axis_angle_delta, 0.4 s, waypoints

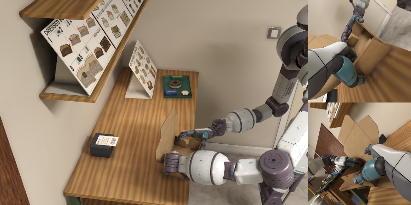R 539 109 896, 14 98 -11, 96 -11 25, 105, tips 26 35 157, 30 158 132, 10 164 129. L 706 259 876, 41 -24 -88, 37 93 -8, 32, tips 21 -31 153, 30 -83 154, 6 -85 155. Base. Camera 699 1495 2149, 5 -82 -57, -100 -5 0

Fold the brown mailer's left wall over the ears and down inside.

right position: 0.0 0.0 -0.4; rotation: 0.51 0.82 0.24 2.3; gripper: 10.2; thumb: 0.0 0.1 0.0; middle: -0.6 -0.2 0.1
left position: 0.4 -0.2 -0.4; rotation: -0.55 0.09 0.83 0.3; gripper: 3.3; thumb: -0.1 0.0 0.0; index: 0.0 0.1 0.0; middle: 0.0 0.0 0.0
base: 0.0 0.0 0.0
